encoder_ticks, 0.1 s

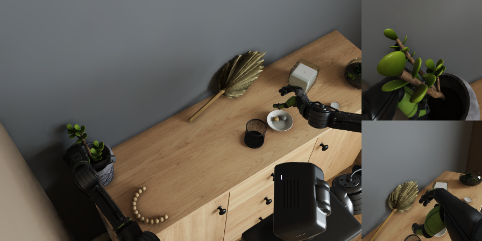R joints 62 86 -67 130 30 -62 138, 496 -356 1030, 66 39 -64, 50 -86 -1, 54, tips 15 12 124, 24 81 125, 6 81 125, -10 40 66, -21 39 59. L joints 52 25 -7 56 36 -49 -9, 734 369 941, 39 -9 -91, -92 -3 -39, 11, tips 17 -27 107, 18 -60 108, 6 -45 64, -10 -42 57, -22 -42 52. Torso joints 410. Camera -197 469 2373, 50 -28 -82, -53 -85 -3
2758,3027,1290,3529,2393,1345,3613,54,15,12,124,24,81,125,6,81,125,-10,40,66,-21,39,59,2638,2331,1964,2688,2455,1492,1950,11,17,-27,107,18,-60,108,6,-45,64,-10,-42,57,-22,-42,52,410

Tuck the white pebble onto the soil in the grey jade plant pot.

2758,3027,1290,3529,2393,1345,3613,54,15,12,124,23,81,126,6,82,125,-10,40,66,-21,39,59,2635,2330,1964,2688,2455,1495,1950,7,16,-28,105,19,-56,106,7,-45,64,-11,-41,58,-21,-41,53,410
